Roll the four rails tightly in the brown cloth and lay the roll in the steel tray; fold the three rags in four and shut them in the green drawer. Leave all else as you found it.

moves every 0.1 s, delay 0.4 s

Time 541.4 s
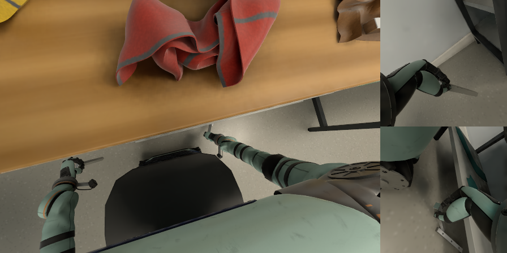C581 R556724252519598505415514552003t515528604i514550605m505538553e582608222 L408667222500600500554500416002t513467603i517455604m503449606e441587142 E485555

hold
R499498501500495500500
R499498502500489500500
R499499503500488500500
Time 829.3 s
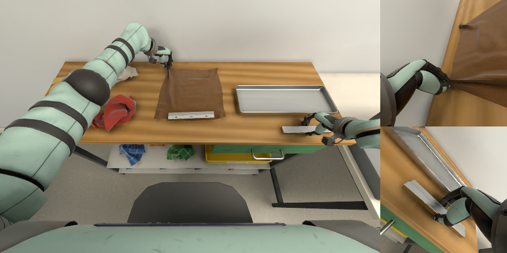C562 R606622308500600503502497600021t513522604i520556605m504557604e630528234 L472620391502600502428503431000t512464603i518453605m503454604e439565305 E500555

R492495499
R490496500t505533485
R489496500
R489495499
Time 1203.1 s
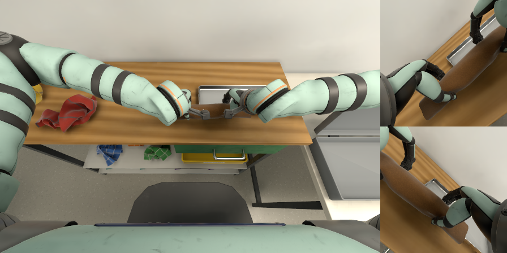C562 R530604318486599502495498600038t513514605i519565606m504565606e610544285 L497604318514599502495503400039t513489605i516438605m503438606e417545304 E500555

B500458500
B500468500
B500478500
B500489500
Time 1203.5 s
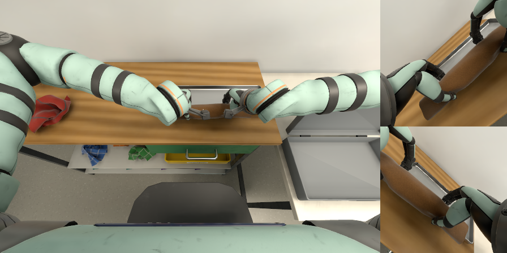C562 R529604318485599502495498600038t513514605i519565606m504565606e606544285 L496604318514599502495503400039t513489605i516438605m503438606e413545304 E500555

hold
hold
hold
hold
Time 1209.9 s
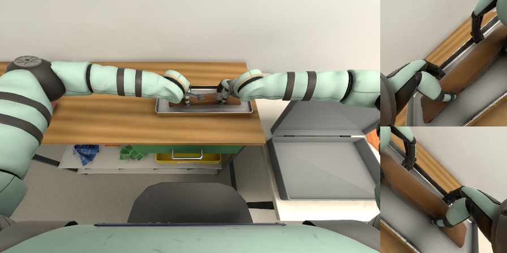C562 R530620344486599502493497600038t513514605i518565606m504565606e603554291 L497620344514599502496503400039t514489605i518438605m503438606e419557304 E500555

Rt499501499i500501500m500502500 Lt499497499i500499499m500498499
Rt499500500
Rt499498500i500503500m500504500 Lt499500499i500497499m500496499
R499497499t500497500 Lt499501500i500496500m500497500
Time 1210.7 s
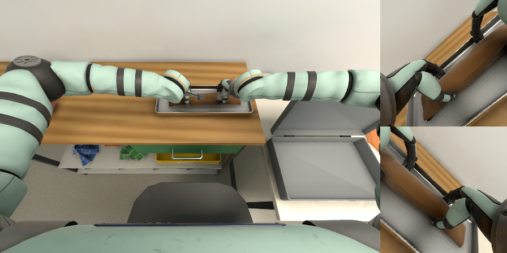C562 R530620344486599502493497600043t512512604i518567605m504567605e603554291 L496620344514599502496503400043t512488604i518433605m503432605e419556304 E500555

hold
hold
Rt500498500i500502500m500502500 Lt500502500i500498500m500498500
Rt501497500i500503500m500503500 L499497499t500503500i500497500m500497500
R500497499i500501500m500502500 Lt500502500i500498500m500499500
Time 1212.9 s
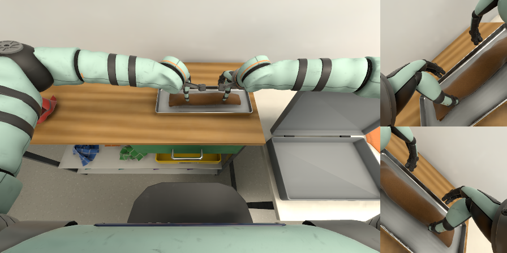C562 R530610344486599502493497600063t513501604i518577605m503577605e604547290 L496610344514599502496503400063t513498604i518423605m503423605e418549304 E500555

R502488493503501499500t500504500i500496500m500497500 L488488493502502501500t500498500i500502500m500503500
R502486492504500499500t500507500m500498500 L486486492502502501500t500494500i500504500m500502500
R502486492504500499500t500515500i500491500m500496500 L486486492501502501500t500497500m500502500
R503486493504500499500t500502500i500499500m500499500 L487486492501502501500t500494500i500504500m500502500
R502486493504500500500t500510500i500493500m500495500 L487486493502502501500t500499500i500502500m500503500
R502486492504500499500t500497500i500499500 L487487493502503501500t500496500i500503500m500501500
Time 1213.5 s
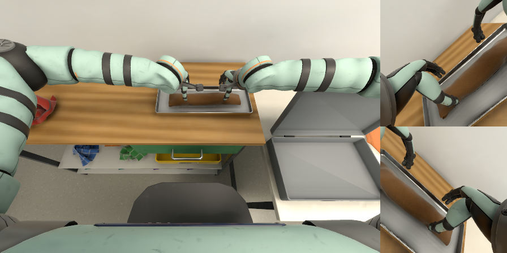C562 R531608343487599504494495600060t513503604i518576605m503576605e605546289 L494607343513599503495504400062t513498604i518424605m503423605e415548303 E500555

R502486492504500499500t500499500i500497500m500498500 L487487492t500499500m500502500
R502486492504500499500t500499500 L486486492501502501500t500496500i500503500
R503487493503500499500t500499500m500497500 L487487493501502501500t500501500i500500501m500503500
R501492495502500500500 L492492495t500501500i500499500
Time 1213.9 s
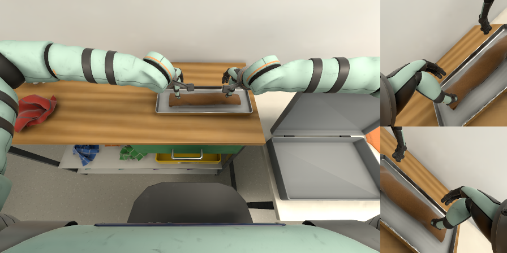C562 R532602341487599511494489599048t513511604i518570605m503573605e608544288 L488602340512599506491507401053t513493604i518428605m503426605e408544301 E500555

R500497498e501495500 Li500499500
Re499497501 L500499500500500500500
hold
L500498499
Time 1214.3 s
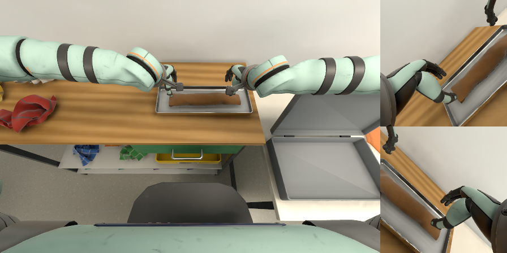C562 R533596338489598516494483598045t513511604i518568605m504570605e610542286 L482597337512599507488509401049t513491604i518430605m503428605e402540298 E500555

hold
B495502500
B487507500
B479513500
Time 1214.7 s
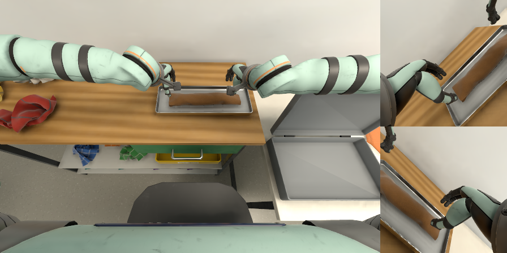C562 R533596338488598517494482598044t513511604i518568605m504568605e610541285 L482596337512599507488509401050t513492604i518429605m503430605e401540297 E500555

B471518500
B463522500
B456525501
B451528501
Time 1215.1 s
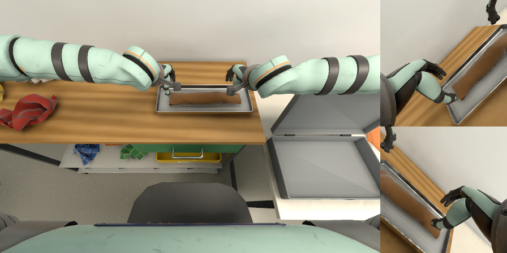C562 R533597337488598516494483598044t513511604i518568605m504568605e609540284 L481596336511599507488508401050t513492604i518429605m503430605e400539296 E500555

B447531500
B444533500
B442534501
B442534501
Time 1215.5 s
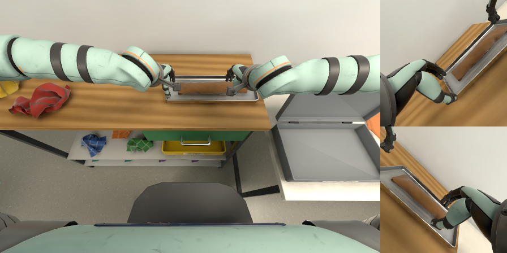C562 R533596337488598517494482598044t513511604i518568605m504568605e610540285 L482596336512599507488509401050t513492604i518429605m503430605e401539297 E500555

B444533500
B446531500
B451529500
B456526500
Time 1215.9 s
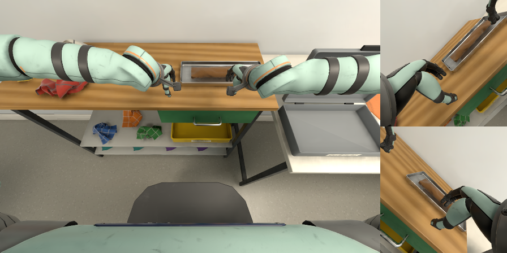C562 R533596337488598517494482598044t513511604i518568605m504568605e610541285 L482596337511599507488508401050t513492604i518429605m503430605e401539297 E500555

B462522501
B470517501
B478513500
B486508500
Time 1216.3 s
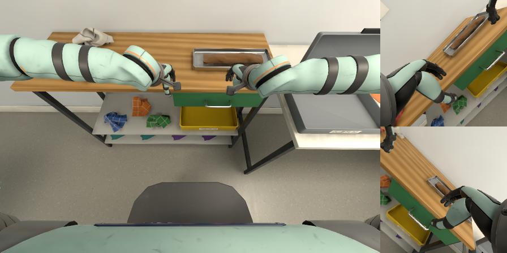C561 R533596338489598517494482598044t513511604i518568605m504568605e609541284 L482596338512599507488509401050t513492604i518429605m503430605e400540296 E500555

hold
hold
R503501502t500501500 B500500500
R504509504504501499500
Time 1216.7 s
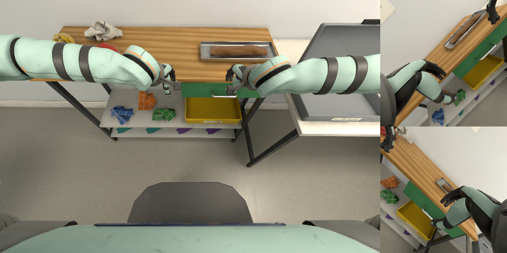C561 R534596339489598517494482598044t513511604i518568605m504568605e610541286 L482596338512599507488509401050t513492604i518429605m503430605e402540298 E500555

R505517506508502498500
R506521509509502498500t500505500i500497500m500499500
R507523512509502499500t500500501i500499500m500500501
R508524513510503499500t500505500i500497500m500498500
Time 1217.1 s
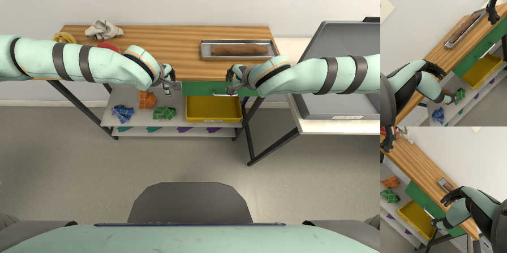C562 R533597338488598517494483598044t513511604i518568605m504568605e609541285 L482596337511599507488508401050t513492604i518429605m503430605e401540297 E500555

R508524512510503498500t500499500i500499500m499500500
R508524512510503498500m500499500e495522500
R507523511509502498500m500499500
R505520510507501499500
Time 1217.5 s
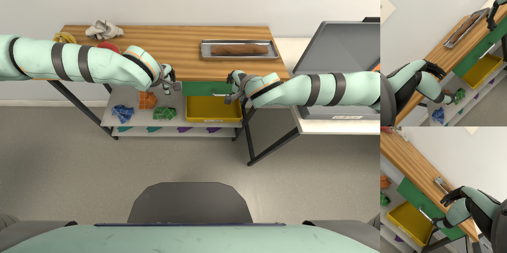C561 R537607344492595530497469595041t513513605i518566605m504567605e609553286 L482596337512599507488509401050t513492604i518429605m503430605e401540298 E500555

R503517510506501499500t500501500
R502515510505501499500t500501500m500499500
R503515510504501499500
R503515509504500500500m500499500
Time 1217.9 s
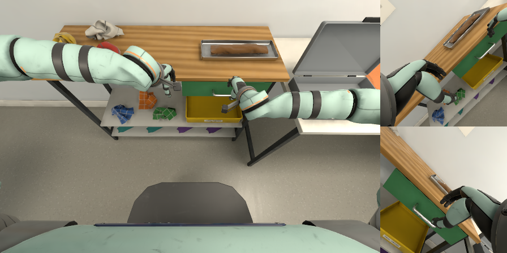C561 R540618350496590543499457590040t513513604i518565605m503566605e607562285 L482596337512599507488509401050t513492604i518429605m503430605e401540298 E500555

R502515509504500500500e492511503
R502515510505501499500t500501500i500499500e491510504
R502514510505501499500i500499500
R502514509504500499500t500505500i500497500m500498500
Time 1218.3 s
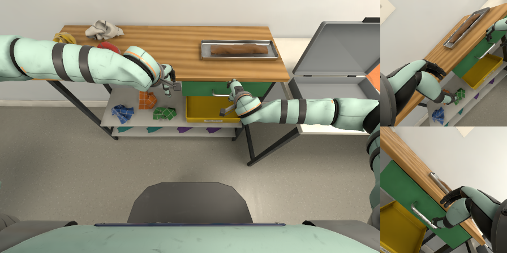C561 R542625355498587548499452588039t513514604i518565605m503565605e605567285 L482596337512599507488509401050t513492604i518429605m503430605e401540298 E500555

R502514508504500499500t500501500i500499500m500499500
R502508505
hold
hold
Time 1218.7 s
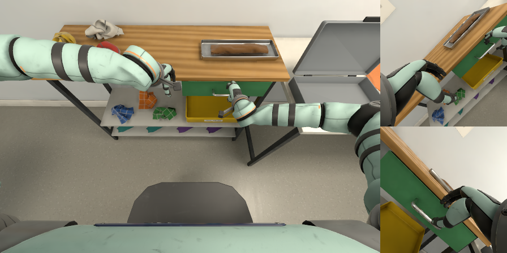C562 R543632360499584554500446584037t513514605i518564605m503565605e602572286 L482596337512599507488509401050t513492604i518429605m503430605e401540297 E500555

hold
hold
hold
R499498500
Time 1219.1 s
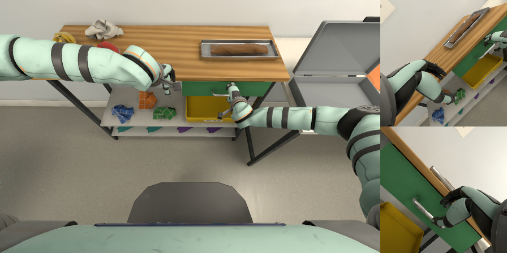C562 R544636362499582557499443582035t513515605i518563605m503563605e600575286 L482596337512599507488509401050t513492604i518429605m503430605e401540298 E500555

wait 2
R500498499
hold
R500499500t500501500
R500505504i500499500m500499500
R500512508t500501500i500499500m500499500
R500515509t500506499i500496499m500498499
R500514509t500501500i500498500m500498500
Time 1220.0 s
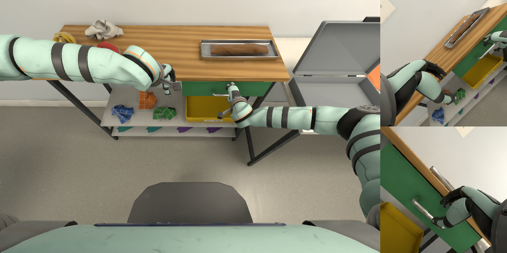C562 R543636363499582557499443582035t513515605i518563605m503563605e600575286 L482596337512599507488509401050t513492604i518429605m503430605e401540298 E500555

R500511507t500506499i500496500m500498500e488505505
R500508506t500499500i500500501
R500507505
R499506504i500501500
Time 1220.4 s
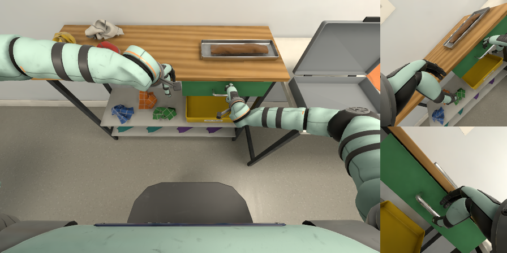C562 R544642366499582557499443582030t513518604i518561605m503562605e596578287 L482596337512599507488509401050t513492604i518429605m503430605e401540297 E500555

R500503502
R500500500
hold
Rt500502500i500497500m500498500
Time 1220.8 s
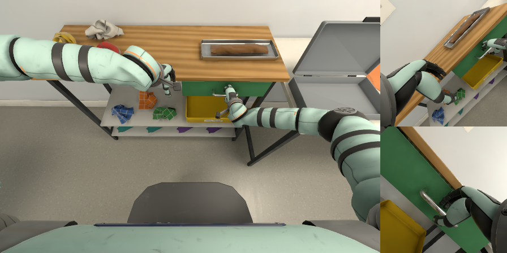C562 R544647369499582557499443582029t513519604i518560606m503560605e592580288 L482596337512599507488509401050t513492604i518429605m503430605e401540298 E500555

Rt500504500i500495500m500496500
Ri500495500m500496500
Rt500504500i500495500m500496500
Rt500503500i500495500m500496500
Rt500503500i500495500m500496500
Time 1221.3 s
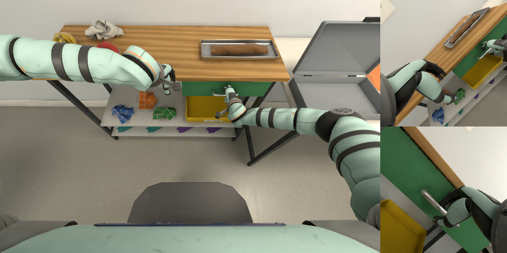C562 R544647370499582557499443582026t513520604i518558605m503559605e591581288 L482596337512599507488509401050t513492604i518429605m503430605e401540298 E500555

Rt500503500i500495500m500495500
Rt500503500i500495500m500495500
Rt500503500i500494500m500495500
Rt500504500i500494500m500495500
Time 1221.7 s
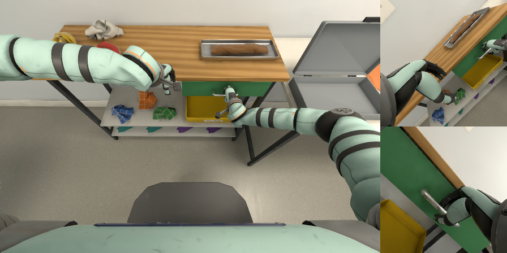C562 R544647370499582557499443582017t513524604i518552605m503554605e591581288 L482596337512599507488509401050t513492604i518429605m503430605e401540297 E500555

Rt500504500i500499499m500495500
Rt500504500i500500499m500495500
Rt500504500m500500499
Rt500504500m500501499
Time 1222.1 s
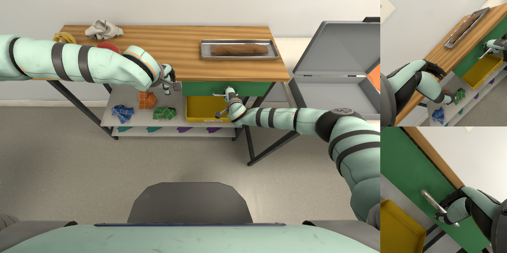C562 R544647370500582557499443582008t513527604i518547606m503548605e591581288 L482596337512599507488509401050t513492604i518429605m503430605e401540297 E500555

Rt499500500i500498500m500498499
Rt501511496i499490497m500492498
Rt503523489i498482492m501488495
Rt504531483i498478488m501487493
hold
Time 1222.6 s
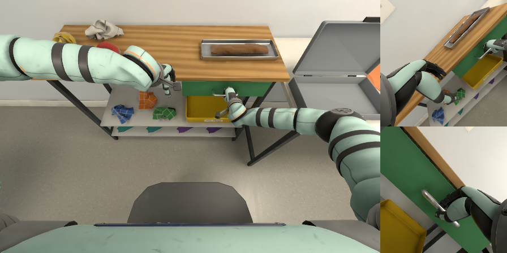C562 R544648370499582557499443582004t513531605i518548606m503547605e591581288 L482596337512599507488509401050t513492604i518429605m503430605e401540297 E500555

Rm500490494
hold
Rm500491495
hold
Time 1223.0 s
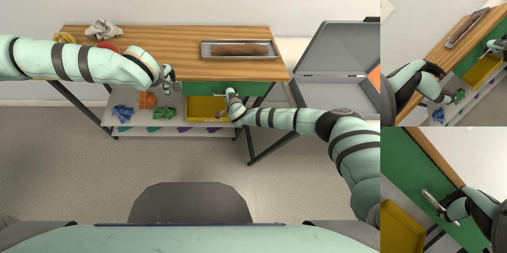C562 R544648370500582557499443582000t513534603i519544604m505542604e591581288 L482596337512599507488508401050t513492604i518429605m503430605e401539297 E500555

hold
R500494496
R500494493
R500494492
R500494492
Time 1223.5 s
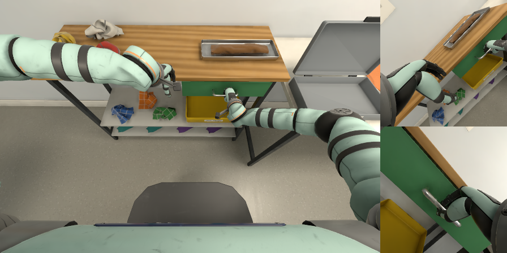C562 R544648370499582557499443582000t513535603i518544604m502541604e591581287 L482596337512599507488508401050t513492604i518429605m503430605e401539297 E500555

R500494492
R500494492
R500494492
R500494492
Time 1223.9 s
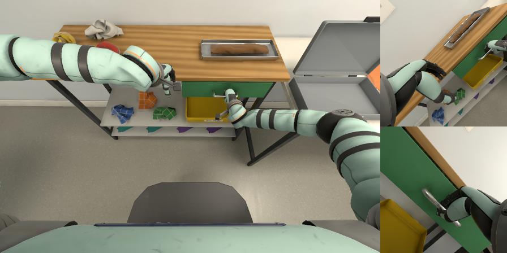C562 R543648367499582557499443582000t513535603i518544604m502541604e592581286 L482596336512599507488508401050t513492604i518429605m503430605e401539297 E500555

R501494494
hold
hold
R500494491
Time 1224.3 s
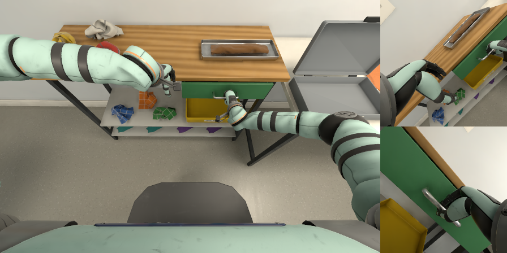C562 R543648365499582557499443582000t513535603i517544604m502541604e593582286 L482596336512599507488508401050t513492604i518429605m503430605e401539297 E500555

R500495484e506499497
R501495481e507499496
R501495481e507500495
R501495482e507501494
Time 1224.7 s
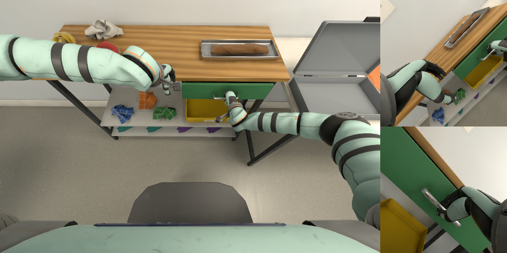C562 R544648363499582557499443582000t513535603i518544604m502541604e595582285 L482596336512599507488508401050t513492604i518429605m503430605e401539297 E500555

R501495482e507501494
R501495482e507501494
R501495482e506501494
R501495482e506501494
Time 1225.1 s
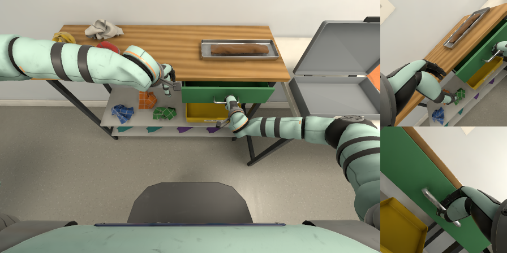C562 R544648357499582557499443582000t513535603i518544604m502541604e597582283 L482596336512599507488508401050t513492604i518429605m503430605e401539297 E500555

R502496481e506501493
R502496481e506502493
R502496482e506502494
R502496482e506502494
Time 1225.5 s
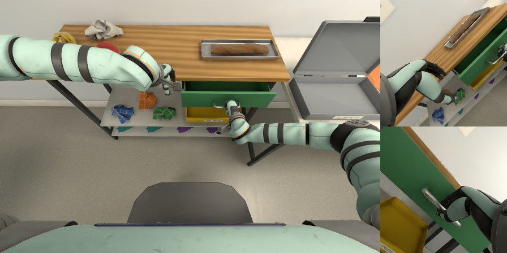C562 R543648350499582557499443582000t513535603i518544604m502541604e600583280 L482596337512599507488508401050t513492604i518429605m503430605e401539297 E500555

R502496482e506502493
R502496482e505501493
R502496482e505501493
R502496481e505502493
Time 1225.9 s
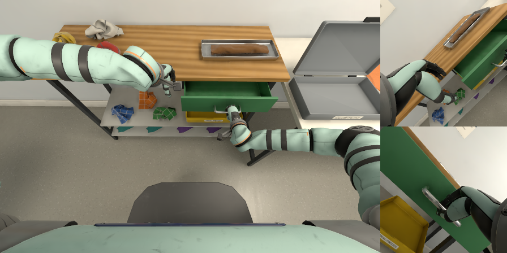C562 R544648343499582557499443582000t513535603i518544604m502541604e603585276 L482596337512599507488508401050t513492604i518429605m503430605e401539297 E500555

R502496481
R502496482t503527485i498480489m502492496
R502496482
R502496482
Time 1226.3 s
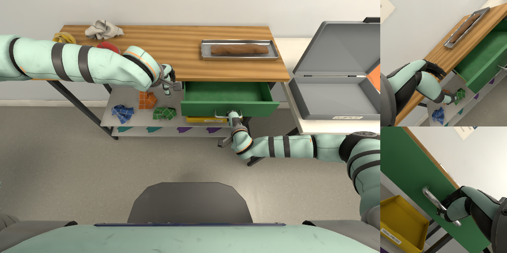C562 R544649337499582557499443582000t513535603i518544604m502541604e604586274 L482596337512599507488508401050t513492604i518429605m503430605e401540297 E500555

R502496481
R502496481e504501494
R502496483e504500495
R502496489e503500497
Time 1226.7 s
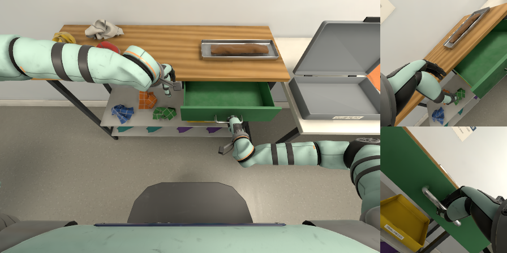C562 R544649329499582557499443582000t514536603i518544604m506541604e606587270 L482596337512599507488508401050t513492604i518429605m503430605e401540297 E500555

Re501499499
hold
hold
R502496494
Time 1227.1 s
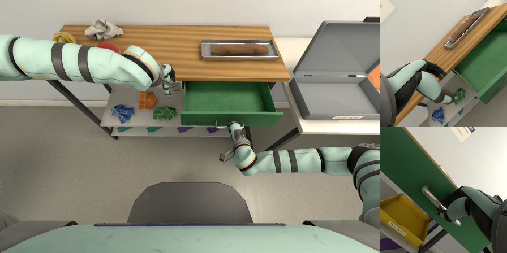C562 R544649323499582557499443582000t514536603i518544604m507541604e608589267 L482596337512599507488508401050t513492604i518429605m503430605e401540297 E500555

R502496489
R502496487
R502496488
R502496488
